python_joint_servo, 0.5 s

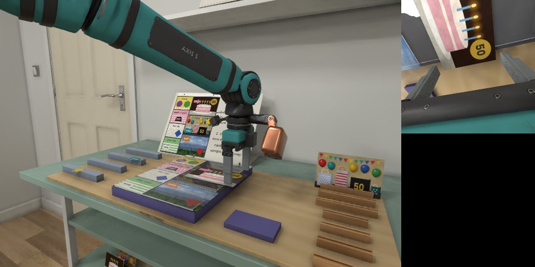R joints 36 10 100 0 69 71, 617 -400 63, 0 0 -100, 96 -28 0, 109. Camera -8 -464 288, 95 26 -19, 26 -97 0
arm.servo_j([0.625, 0.180, 1.745, 0.004, 1.211, 1.232])
arm.gripper.move(0.109)

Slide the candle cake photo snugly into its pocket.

arm.servo_j([0.627, 0.186, 1.759, 0.006, 1.192, 1.230])
